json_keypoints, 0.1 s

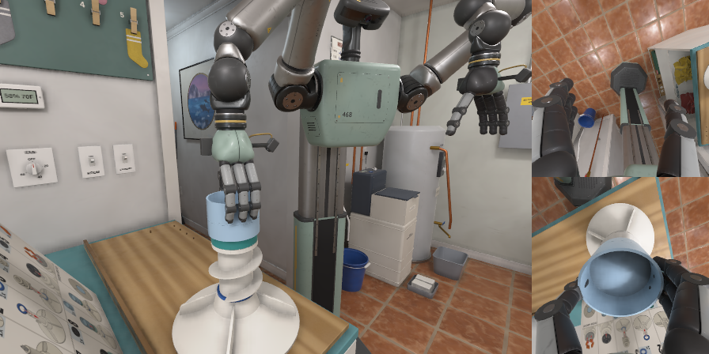R 378 -469 273, 1 -1 -100, 99 15 1, 96, tips 0 -57 144, 23 52 146, 0 57 146, -23 51 146. L 379 156 412, 0 0 -100, 0 -100 0, 126, tips 0 76 145, 23 -74 147, 0 -74 147, -23 -74 147. Base. Camera 856 -541 425, -94 28 -20, 28 96 -1
{"right": {"points": [377.2, -467.8, 392.7, 320.8, -477.5, 272.4, 435.2, -460.6, 273.0], "thumb": [0.0, -56.8, 144.4], "index": [23.0, 52.0, 146.2], "middle": [0.0, 56.6, 146.5], "ring": [-23.0, 51.3, 146.5]}, "left": {"points": [379.0, 156.7, 532.1, 379.1, 83.3, 412.3, 379.0, 229.4, 411.9], "thumb": [0.0, 75.7, 144.9], "index": [23.0, -74.0, 146.5], "middle": [0.0, -74.0, 146.5], "ring": [-23.0, -74.1, 146.5]}, "base": [0.0, 0.0, 0.000]}

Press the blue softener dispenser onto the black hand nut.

{"right": {"points": [379.2, -467.3, 377.3, 328.6, -474.9, 257.6, 428.6, -460.1, 257.1], "thumb": [0.0, -15.0, 139.9], "index": [23.0, 29.3, 145.6], "middle": [0.0, 31.8, 146.7], "ring": [-23.0, 28.6, 145.7]}, "left": {"points": [381.5, 154.7, 532.0, 381.4, 81.7, 412.0, 381.2, 227.8, 412.0]}, "base": [0.1, 0.0, 0.001]}
